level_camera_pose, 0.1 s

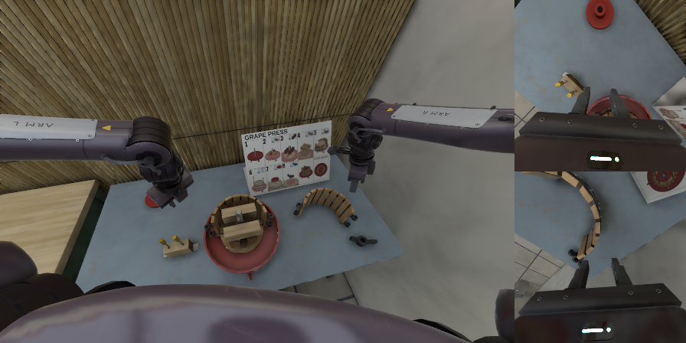R 360 529 361, 23 97 -11, 44 0 90, 41. L -258 492 278, -21 97 15, 59 1 80, 36. Base. Camera 733, 0 78 62, 100 0 0
R590632340523597489544500590041 L436623320479597515559501580036 B500500500

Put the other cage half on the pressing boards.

L435623320 B498498506
